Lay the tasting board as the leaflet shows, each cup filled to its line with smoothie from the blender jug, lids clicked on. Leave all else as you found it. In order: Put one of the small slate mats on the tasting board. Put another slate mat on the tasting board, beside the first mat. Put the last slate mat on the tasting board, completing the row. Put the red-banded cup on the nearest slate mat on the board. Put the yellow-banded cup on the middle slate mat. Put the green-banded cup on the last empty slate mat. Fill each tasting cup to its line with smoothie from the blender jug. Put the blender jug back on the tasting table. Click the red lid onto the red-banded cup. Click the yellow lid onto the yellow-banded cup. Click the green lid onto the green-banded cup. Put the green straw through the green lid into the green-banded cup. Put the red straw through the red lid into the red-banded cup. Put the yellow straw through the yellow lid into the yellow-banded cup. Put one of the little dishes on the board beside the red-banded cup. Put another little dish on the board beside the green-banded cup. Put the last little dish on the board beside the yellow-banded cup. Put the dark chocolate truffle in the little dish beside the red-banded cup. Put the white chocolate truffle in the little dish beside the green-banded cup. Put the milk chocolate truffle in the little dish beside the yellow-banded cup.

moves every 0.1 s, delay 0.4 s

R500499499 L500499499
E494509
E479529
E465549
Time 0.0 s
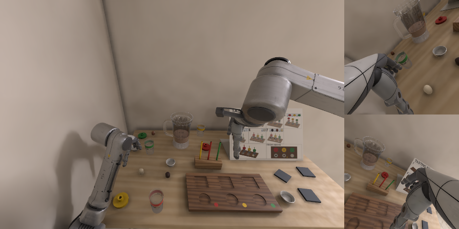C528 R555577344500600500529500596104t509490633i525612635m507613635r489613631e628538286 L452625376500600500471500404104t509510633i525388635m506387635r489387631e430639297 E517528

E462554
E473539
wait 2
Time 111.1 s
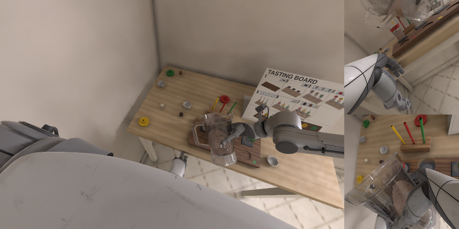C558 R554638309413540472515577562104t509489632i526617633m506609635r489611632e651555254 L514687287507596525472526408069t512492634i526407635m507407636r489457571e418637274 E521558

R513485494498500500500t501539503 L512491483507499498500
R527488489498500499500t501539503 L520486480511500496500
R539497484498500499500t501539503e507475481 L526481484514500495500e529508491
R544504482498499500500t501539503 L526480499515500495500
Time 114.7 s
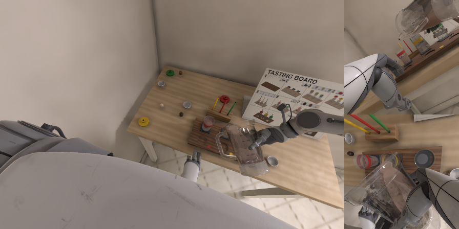C558 R581640300415533459520592533104t509489632i526617633m506609635r489611632e652544250 L529674289516582555477558422069t512492634i526407635m507407636r489457571e434641273 E521558

R499496500498500500500t501539503
R499496500t501539503e499498504
R499497500499500500500t501539503e499498505
R498497500499500500500t501539503
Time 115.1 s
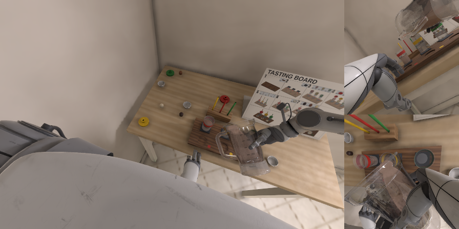C558 R581640300415533458521593532104t509489632i526617633m506609635r489611632e652544250 L529674289516582555477558422069t512492634i526407635m507407636r489457571e434641273 E521558

R498497499498500499500t501539503
R498496500t501539503
R499496500498500500500t501539503
Rt501539503
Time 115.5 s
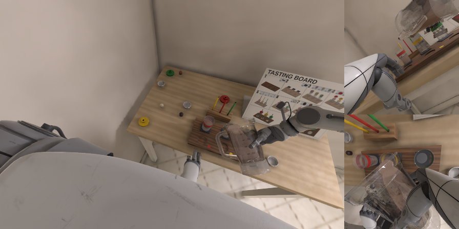C558 R581639300415532458521593530104t509489632i526617633m506609635r489611632e652543251 L529674289516582555477558422069t512492634i526407635m507407636r489457571e434641273 E521558

R499497499499500500500t501539503
R498496500499500499500t501539503
Rt501539503
R498497500499500500500t501539503
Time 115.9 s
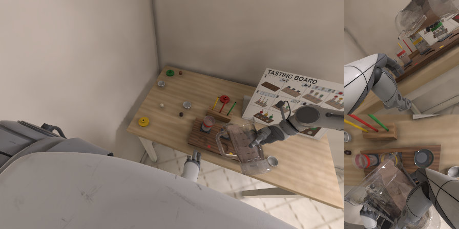C558 R581638300415532457521594528104t509489632i526617633m506609635r489611632e651543252 L529674289516582555477558422069t512492634i526407635m507407636r489457571e434641273 E521558

R499498499t501539503
Rt501539503
Rt501539503
Rt501539503
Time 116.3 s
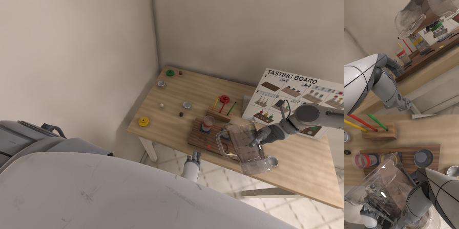C558 R580638300416532457522594527104t509489632i526617633m506609635r489611632e651542253 L529674289516582555477558422069t512492634i526407635m507407636r489457571e434641273 E521558

Rt501539503
Rt501539503
Rt501539503
Rt501539503
